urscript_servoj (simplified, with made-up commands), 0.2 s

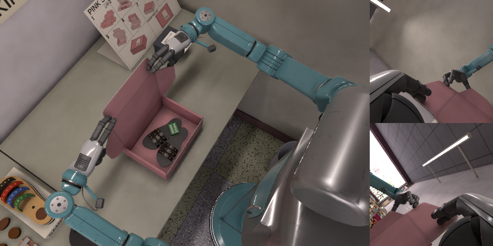R joints 63 29 -27 61 123 -72 -79, 614 -142 1064, 23 75 -62, 3 63 78, 96, tips 13 -12 123, 22 106 124, 5 106 125. L joints 60 21 -12 61 109 -80 -75, 613 137 1065, 22 -75 -62, -3 63 -78, 96, tips 14 11 123, 21 -106 124, 5 -106 126. Torso joints 287. Base. Camera 266 246 1818, 22 -32 -92, -85 -53 -1
right: servoj([1.0981, 0.4986, -0.4784, 1.0649, 2.1518, -1.2623, -1.3849])
right: rq_move(0)
right: set_thumb([0.013, -0.012, 0.123])
right: set_index([0.022, 0.106, 0.124])
right: set_middle([0.005, 0.106, 0.125])
left: servoj([1.0524, 0.3634, -0.2180, 1.0623, 1.8985, -1.3991, -1.3173])
left: rq_move(0)
left: set_thumb([0.014, 0.011, 0.123])
left: set_index([0.021, -0.106, 0.124])
left: set_middle([0.005, -0.106, 0.126])
set_torso([0.287])
set_base([0.000, 0.000, 0.0000])

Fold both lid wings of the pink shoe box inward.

right: servoj([1.0048, 0.5257, -0.4539, 1.1847, 2.1956, -1.1373, -1.2397])
right: set_thumb([0.016, -0.011, 0.124])
right: set_middle([0.004, 0.107, 0.125])
left: servoj([0.9582, 0.3642, -0.1830, 1.1767, 1.9196, -1.2967, -1.1540])
left: set_thumb([0.016, 0.010, 0.123])
left: set_index([0.021, -0.105, 0.125])
left: set_middle([0.004, -0.107, 0.125])
